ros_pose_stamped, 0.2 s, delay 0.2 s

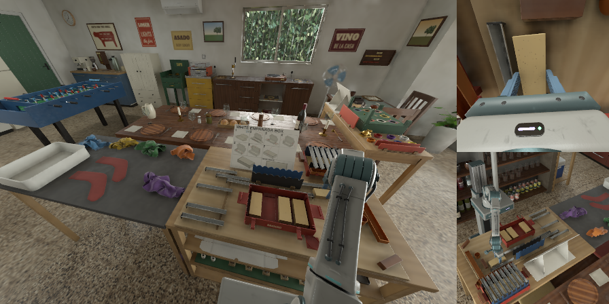R 659 -261 44, 2 0 -100, -100 -3 -2, 55. Base. Camera 9 167 726, 79 16 -59, 20 -98 0
pose: {position: {x: 0.6593, y: -0.2612, z: 0.0440}, orientation: {x: -0.716, y: 0.698, z: -0.006, w: 0.006}}
gripper: {position: 0.0546}
base: {forward: 0.0000, left: 0.0000, turn_left: 0.000}

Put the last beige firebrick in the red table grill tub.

pose: {position: {x: 0.6531, y: -0.2504, z: 0.1006}, orientation: {x: -0.751, y: 0.660, z: -0.004, w: 0.006}}
gripper: {position: 0.0406}
